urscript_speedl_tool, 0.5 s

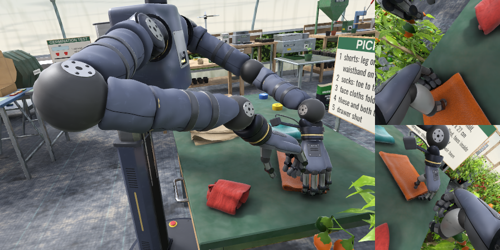R 201 363 530, 10 99 3, 96 -11 26, 25, tips 15 27 124, 21 66 125, 4 67 125, -13 67 121, -27 69 109. L 311 479 619, 3 99 14, 21 -14 97, 35, tips 15 -21 124, 21 -71 125, 4 -73 125, -13 -73 122, -28 -75 109. Base. Camera 1317, -3 38 92, 100 9 0

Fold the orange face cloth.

speedl(in_tool([0.000, 0.000, 0.000, 0.00, 0.00, 0.00]), a=5) # right
rq_move(190) # right
set_thumb([0.000, 0.000, 0.000]) # right
set_index([0.000, 0.000, 0.000]) # right
set_middle([0.000, 0.000, 0.000]) # right
set_ring([0.000, 0.000, 0.000]) # right
set_little([0.000, 0.000, 0.000]) # right
speedl(in_tool([-0.001, 0.001, 0.000, 0.00, 0.00, 0.00]), a=5) # left
rq_move(186) # left
set_thumb([0.001, -0.012, 0.000]) # left
set_index([0.000, 0.012, 0.001]) # left
set_middle([0.000, 0.008, 0.000]) # left
set_ring([0.000, 0.012, 0.000]) # left
set_little([0.000, 0.008, 0.000]) # left
set_base([0.000, 0.000, 0.000])
